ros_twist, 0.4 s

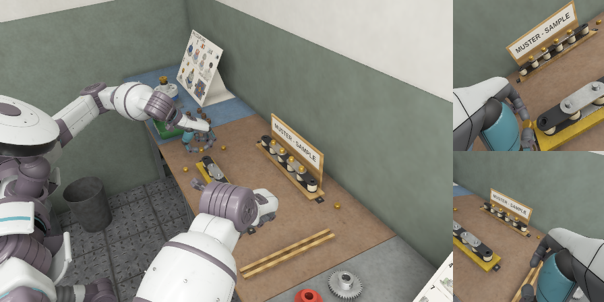R 636 -335 1023, -6 25 -97, 97 26 0, 21, tips 24 29 134, 25 87 135, 9 54 93. L 682 185 921, 0 0 -100, -100 -1 0, 5, tips 24 -39 133, 27 -74 136, 8 -55 80. Base. Camera 391 -887 1693, 28 77 -58, 91 -41 -10

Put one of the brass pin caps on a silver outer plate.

right_twist: {linear: {x: 0.000, y: 0.000, z: 0.000}, angular: {x: 0.00, y: 0.00, z: 0.00}}
right_gripper: {position: 0.020}
right_thumb: {thumb_x: 0.000, thumb_y: 0.000, thumb_z: 0.000}
right_index: {index_x: 0.000, index_y: 0.000, index_z: 0.000}
right_middle: {middle_x: 0.000, middle_y: 0.000, middle_z: 0.000}
left_twist: {linear: {x: 0.010, y: -0.178, z: 0.017}, angular: {x: 0.00, y: 0.00, z: 0.00}}
left_gripper: {position: 0.000}
left_thumb: {thumb_x: 0.000, thumb_y: 0.000, thumb_z: 0.000}
left_index: {index_x: 0.000, index_y: 0.000, index_z: 0.000}
left_middle: {middle_x: 0.000, middle_y: 0.000, middle_z: 0.000}
cmd_vel: {linear: {x: 0.000, y: 0.000}, angular: {z: 0.000}}
